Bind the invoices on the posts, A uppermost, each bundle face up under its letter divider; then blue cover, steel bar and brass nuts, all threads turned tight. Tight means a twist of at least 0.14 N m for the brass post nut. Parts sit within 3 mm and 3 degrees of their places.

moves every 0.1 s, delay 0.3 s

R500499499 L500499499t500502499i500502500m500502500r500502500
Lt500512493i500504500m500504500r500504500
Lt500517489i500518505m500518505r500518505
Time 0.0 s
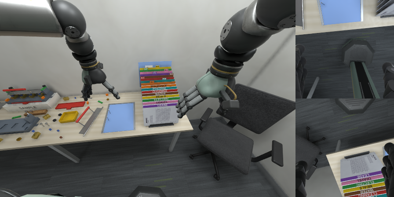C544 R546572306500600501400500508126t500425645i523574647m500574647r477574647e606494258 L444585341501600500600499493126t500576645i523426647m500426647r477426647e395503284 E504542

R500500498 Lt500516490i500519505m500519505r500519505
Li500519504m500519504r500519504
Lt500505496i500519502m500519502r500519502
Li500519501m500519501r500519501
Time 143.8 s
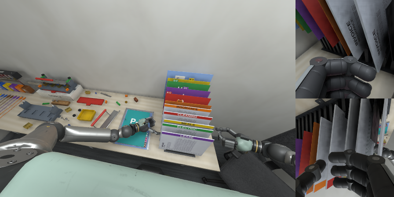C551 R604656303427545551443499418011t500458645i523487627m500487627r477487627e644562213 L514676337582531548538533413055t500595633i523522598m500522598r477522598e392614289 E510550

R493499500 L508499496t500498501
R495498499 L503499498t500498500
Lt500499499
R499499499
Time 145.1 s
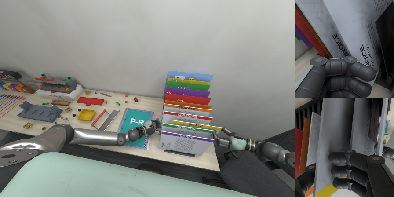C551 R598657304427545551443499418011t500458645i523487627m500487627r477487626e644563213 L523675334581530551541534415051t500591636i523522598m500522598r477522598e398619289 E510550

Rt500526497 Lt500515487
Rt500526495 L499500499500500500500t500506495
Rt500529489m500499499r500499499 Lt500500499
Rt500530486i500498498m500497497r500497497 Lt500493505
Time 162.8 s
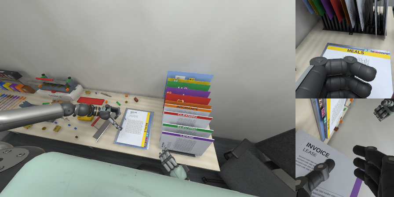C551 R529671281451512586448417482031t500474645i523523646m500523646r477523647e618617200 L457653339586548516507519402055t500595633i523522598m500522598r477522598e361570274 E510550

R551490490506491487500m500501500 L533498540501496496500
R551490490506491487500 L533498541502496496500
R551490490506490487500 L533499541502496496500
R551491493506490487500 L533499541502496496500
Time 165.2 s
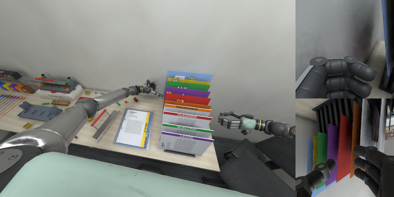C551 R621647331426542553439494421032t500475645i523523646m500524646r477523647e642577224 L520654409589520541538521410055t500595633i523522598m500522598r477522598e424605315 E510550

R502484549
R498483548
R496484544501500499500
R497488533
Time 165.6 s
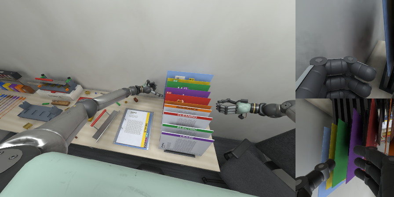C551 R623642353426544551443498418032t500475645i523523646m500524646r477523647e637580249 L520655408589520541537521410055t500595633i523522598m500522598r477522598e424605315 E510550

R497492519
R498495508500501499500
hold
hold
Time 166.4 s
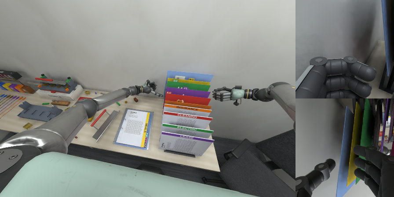C551 R623636372427545551442500418032t500475645i523523646m500524646r477523647e625574275 L520654408589520541537521410055t500595633i523522598m500522598r477522598e424605315 E510550

R498498498
L498498499
L497498499
hold
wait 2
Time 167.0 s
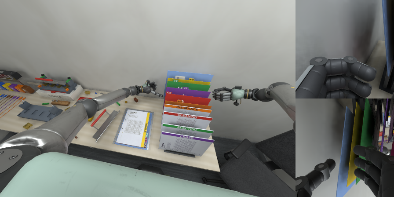C551 R623636371427545551443499418032t500475645i523523646m500524646r477523647e625574275 L520654408589520541537521410055t500595633i523522598m500522598r477522598e424605315 E510550

Rt500483500i500490500m500490500r500489500
Ri500483494m500483494r500483494
Ri500483494m500483494r500483494
Ri500484493m500484493r500484493
Ri500485492m500485492r500485492
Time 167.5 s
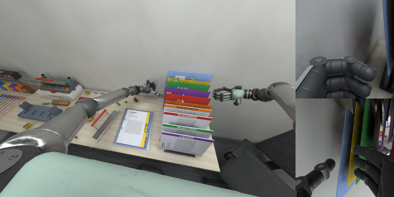C551 R623636372427545551443499418033t500472645i523522646m500522646r477522647e625574275 L520654408589520541537521410055t500595633i523522598m500522598r477522598e423605314 E510550

Ri500485491m500485491r500485491
Ri500488491m500487491r500488491
Ri500491492m500491492r500492492
Ri500495494m500494494r500495494
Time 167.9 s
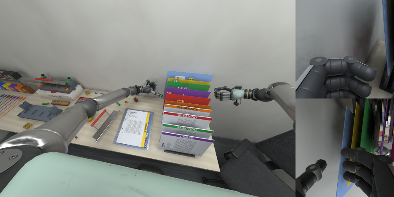C551 R623636371427545551443499418025t500459645i523501638m500501639r477500639e625574275 L520654408589520541537521410055t500595633i523522598m500522598r477522598e424605314 E510550

Rm500497496r500497496
hold
hold
hold
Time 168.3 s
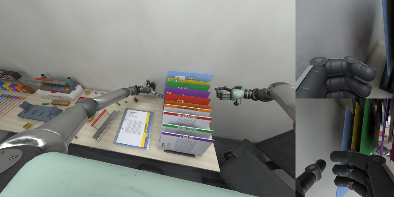C551 R623636371427545551443499418013t500458645i523488628m500488628r477488628e625574275 L520654408589520541537521410055t500595633i523522598m500522598r477522598e423605314 E510550

hold
R496498497
R495498497
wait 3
R495498499 L500498498500498500500
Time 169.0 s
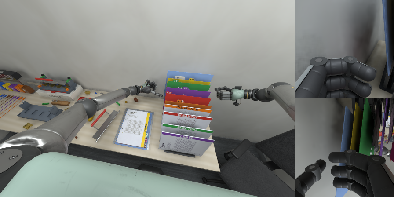C551 R622636371427545551442499418011t500458645i523487627m500487626r477487627e625574274 L520654408589520541537521410055t500595633i523522598m500522598r477522598e424605314 E510550

R492498499 L502498496501496500500
R488499500 L506497494502495500500
R484499500 L510497493502494501500e501503499
R483499501 L514497493502495501500
R484498501 L517497494502496500500
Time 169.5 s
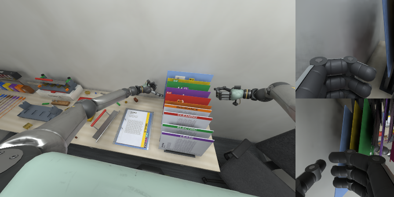C551 R621636371427545551443499418011t500458645i523487627m500487626r477487627e626575273 L521654408588520544540521411055t500595633i523522598m500522598r477522598e422605314 E510550

R485499501 L520498494501497500500
R487499501 L519499494501497500500t500499501
R490499500 L514499495
R493498499 L508499496500499500500t500498501
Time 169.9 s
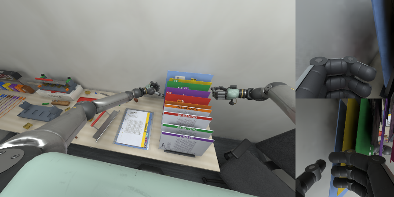C551 R615636373427545551443499418011t500458645i523487627m500487626r477487627e627577271 L527653406584519551546524415055t500595633i523522598m500522598r477522598e423607313 E510550

R495498498 L503498498t500498500
hold
Lt500500499
hold
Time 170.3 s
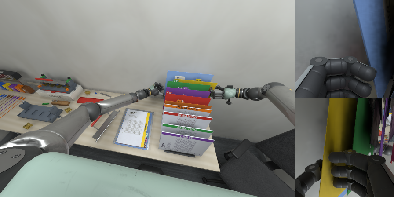C551 R611636373427545551443499418011t500458645i523487627m500487626r477487627e628578269 L533653404582519553549525416054t500594634i523522598m500522598r477522598e426609312 E510550

Lt500501500
Lt500501500
Lt500499502
Lt500496504
Rt500509500 Lt500493506
Rt500519501 Lt500492505
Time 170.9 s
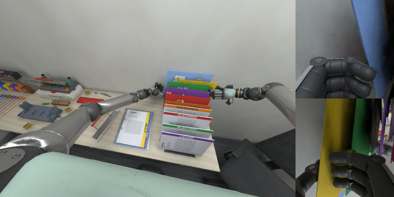C551 R611636373427545551443499418011t500458645i523487627m500487626r477487627e628578269 L534653404582519553549525416054t500594633i523522598m500522598r477522598e427609312 E510550

Rt500527496 Lt500494503
Rt500526495 Lt500500499
Rt500528490 Lt500505495
Rt500528488i500498499r500498499 Lt500509492
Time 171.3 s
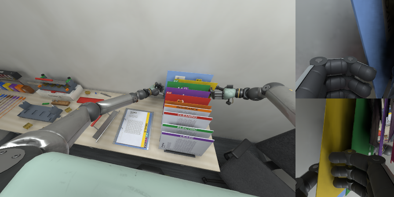C551 R611636373427545551443499418001t500468646i523487627m500487626r477487627e628578269 L534653404583519553548525416049t500588638i523522598m500522598r477522598e427609312 E510550

Rt500529486i500496498m500497499r500497498 Lt500511491
Rt500530484i500494497m500494498r500494497 Lt500510492
Rt500530483i500491496m500492497r500492496 Lt500503499
Rm500491496r500491495 Lt500496504
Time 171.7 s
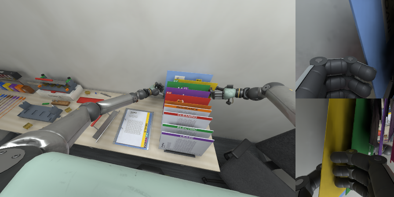C551 R611636373426545551443499418000t500479644i523490627m500489627r477489627e628578269 L534653404582519553548525416053t500593633i523522598m500522598r477522598e427609312 E510550

Rm500491497r500491496
Lt500493506
Lt500497502
R499499500 L498499499t500498502
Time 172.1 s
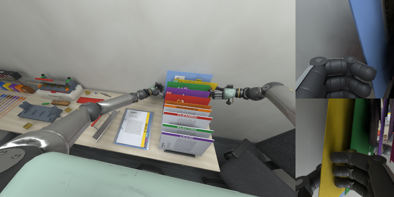C551 R611636373426545550443499418000t500478644i523489627m500489627r477489627e628578269 L534653404582519553549525416057t500597631i523522598m500522598r477522598e427609312 E510550

R499496500500500500500 L493499500t500497502
R499491500 L486499502t500498501
R499482502500499500500 L475499503t500500499
R500473503499498501500 L466498502t500502499e480494499
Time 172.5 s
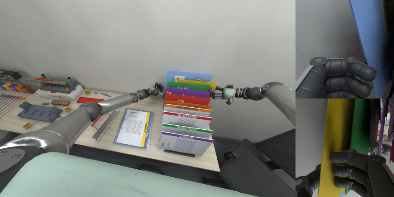C551 R611636373426545550444499417000t500478644i523488627m500488627r477488627e628578270 L533653404582519553549525416054t500593634i523522598m500522598r477522598e427609312 E510550

R499462505500498501500 L460499497500501501500
R499455507500499501500 L460498489499502502500t500502499
R500450508500500502500 L463499477498503503500
R501447509 L465499468499505503500
